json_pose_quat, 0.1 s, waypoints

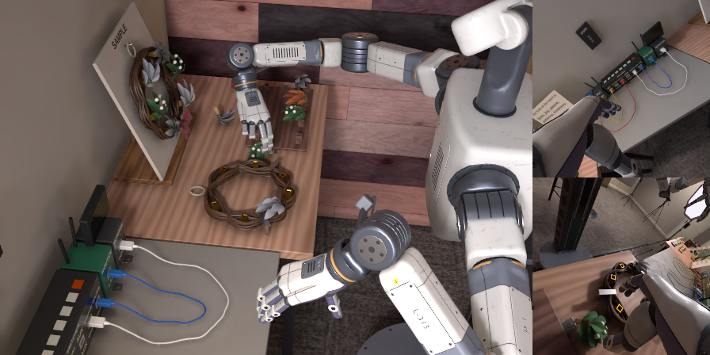R 538 -297 84, -2 2 -100, -46 89 2, 78, tips 14 0 124, 23 94 125, 6 93 125, -10 40 66, -21 39 60. L 381 402 284, 0 0 -100, -100 0 0, 96, tips 15 12 123, 21 -106 124, 4 -106 125, -13 -107 122, -28 -104 102. Base. Camera 371 1054 1141, 8 -75 -66, -99 -12 1
{"right": {"position": [0.538, -0.297, 0.084], "rotation": [0.008, 0.236, -0.972, -0.011], "gripper": 0.078, "thumb": [0.014, 0.000, 0.124], "index": [0.023, 0.094, 0.125], "middle": [0.006, 0.093, 0.125], "ring": [-0.010, 0.040, 0.066], "little": [-0.021, 0.039, 0.060]}, "left": {"position": [0.381, 0.402, 0.284], "rotation": [0.000, -0.707, 0.707, 0.000], "gripper": 0.096, "thumb": [0.015, 0.012, 0.123], "index": [0.021, -0.106, 0.124], "middle": [0.004, -0.106, 0.125], "ring": [-0.013, -0.107, 0.122], "little": [-0.028, -0.104, 0.102]}, "base": [0.000, 0.000, 0.000]}

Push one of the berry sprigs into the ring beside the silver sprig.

{"right": {"position": [0.542, -0.317, 0.072], "rotation": [0.028, 0.235, -0.972, 0.002], "gripper": 0.079, "thumb": [0.014, -0.001, 0.124], "middle": [0.007, 0.093, 0.125], "little": [-0.021, 0.039, 0.059]}, "left": {"position": [0.381, 0.403, 0.284]}}
